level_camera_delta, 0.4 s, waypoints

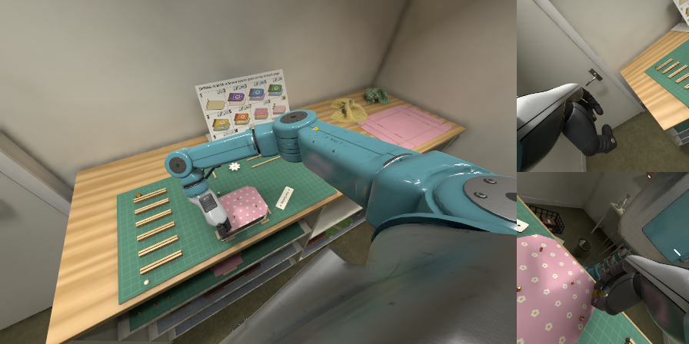R -112 513 254, 0 100 0, 59 0 -81, 11, tips 16 34 124, 24 59 125, 7 60 125. L -516 164 -87, 0 100 0, 60 0 -80, 13, tips 17 -27 107, 17 -67 108, 6 -44 74. Base. Head -37 47. Camera 571, 0 73 68, 100 0 0

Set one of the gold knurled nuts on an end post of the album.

R500500500499602501489t502515495i498492497m500493497 L500500500500500500499t500500500i501500500m500500500 B500499500
